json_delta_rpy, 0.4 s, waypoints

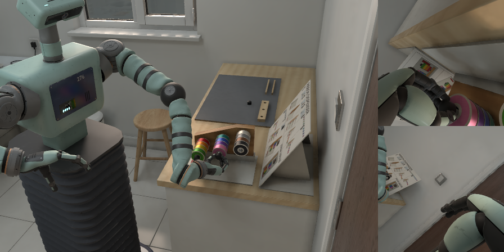R 398 -303 339, 35 36 -87, 61 61 50, 81, tips 13 -10 103, 18 89 104, 3 90 105. L 511 240 94, -28 96 5, -86 -27 44, 14, tips 13 -25 104, 18 -51 105, 4 -52 105. Base. Camera 1031 -719 875, -48 72 -51, 84 53 -5

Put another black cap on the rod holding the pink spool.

{"right": {"position": {"x": 0.0, "y": -0.4, "z": -0.2}, "thumb": {"thumb_x": -0.1, "thumb_y": 0.1, "thumb_z": 0.0}, "index": {"index_x": 0.1, "index_y": -0.1, "index_z": 0.0}, "middle": {"middle_x": 0.0, "middle_y": -0.1, "middle_z": 0.0}}, "left": {"position": {"x": -5.6, "y": 13.3, "z": 4.8}, "rotation": {"roll": -0.1, "pitch": 0.0, "yaw": 0.1}, "grip": 0.00, "thumb": {"thumb_x": 2.2, "thumb_y": -14.7, "thumb_z": -3.9}, "index": {"index_x": -1.0, "index_y": 11.0, "index_z": -4.0}, "middle": {"middle_x": -0.3, "middle_y": 3.8, "middle_z": -1.6}}, "base": {"forward": -0.1, "left": -0.3, "turn_left": 0.0}}
